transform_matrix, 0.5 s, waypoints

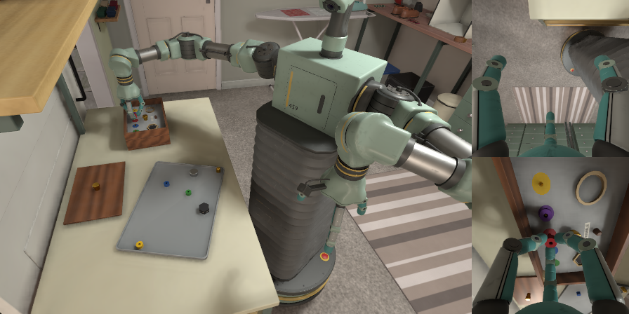R 395 -651 92, 0 0 -100, -43 90 0, 15, tips 0 -15 147, 14 8 147, -14 8 147. L 363 268 241, 0 0 -100, 0 -100 0, 142, tips 0 82 147, 71 -41 147, -71 -41 147. Base. Camera 802 389 764, -53 -53 -66, -72 69 3
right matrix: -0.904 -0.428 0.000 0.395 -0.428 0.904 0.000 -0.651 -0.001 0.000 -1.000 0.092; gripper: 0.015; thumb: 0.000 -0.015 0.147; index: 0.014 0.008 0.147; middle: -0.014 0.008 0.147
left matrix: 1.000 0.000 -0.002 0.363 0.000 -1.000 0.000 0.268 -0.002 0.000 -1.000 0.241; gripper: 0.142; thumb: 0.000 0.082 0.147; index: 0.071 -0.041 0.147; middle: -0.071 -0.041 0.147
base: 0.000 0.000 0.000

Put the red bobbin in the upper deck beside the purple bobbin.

right matrix: -0.904 -0.428 0.001 0.396 -0.428 0.904 0.001 -0.653 -0.001 0.000 -1.000 0.081; gripper: 0.001; thumb: 0.000 -0.007 0.143; index: 0.004 0.002 0.142; middle: -0.004 0.002 0.142
left matrix: 1.000 0.000 -0.001 0.363 0.000 -1.000 -0.001 0.269 -0.001 0.001 -1.000 0.241
